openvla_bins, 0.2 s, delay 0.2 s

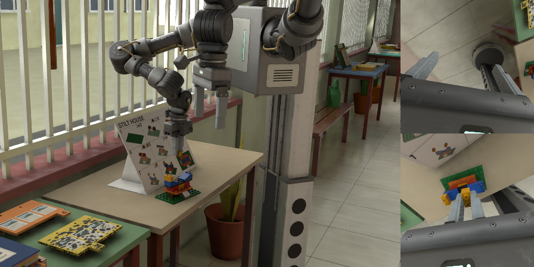R -87 70 1881, -4 96 26, 70 -16 70, 14. L 21 -37 1143, -4 97 26, -39 -25 88, 110. Base. Camera 725, 4 -97 -26

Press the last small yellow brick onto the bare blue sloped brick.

136 141 133 128 123 127 1 128 128 128 128 128 128 255 128 128 128
